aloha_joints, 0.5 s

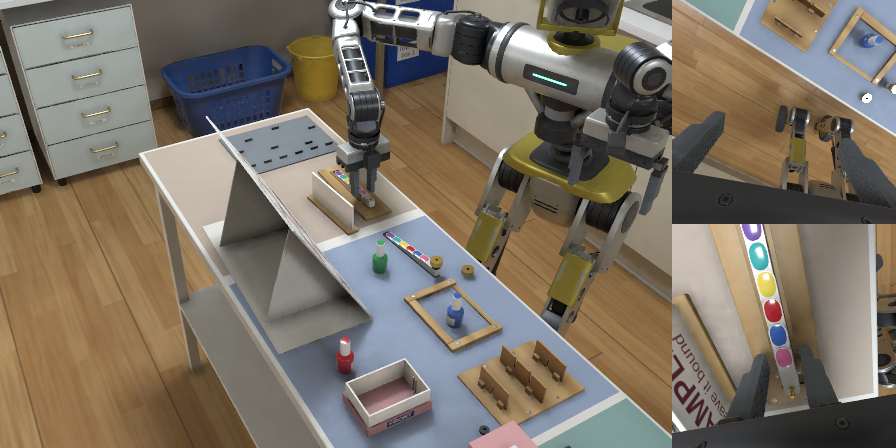R joints 98 74 -116 126 -99 74 -19, 331 -293 31, 0 0 -100, -95 31 0, 30. L joints -19 136 36 107 -46 85 -143, 375 256 302, 0 0 -100, 0 -100 0, 110. Torso joints 368. Base. Camera 1351 576 950, -58 -54 -61, -68 73 -1
[-0.329, 2.381, 0.620, 1.869, -0.807, 1.480, -2.489, 1.00, 1.707, 1.285, -2.017, 2.202, -1.726, 1.298, -0.329, 0.27, 0.368, 0.000, 0.000, 0.000]

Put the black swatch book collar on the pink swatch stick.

[-0.329, 2.380, 0.620, 1.870, -0.807, 1.480, -2.489, 1.00, 1.766, 1.313, -1.964, 2.229, -1.654, 1.383, -0.344, 0.27, 0.368, 0.000, 0.000, 0.000]
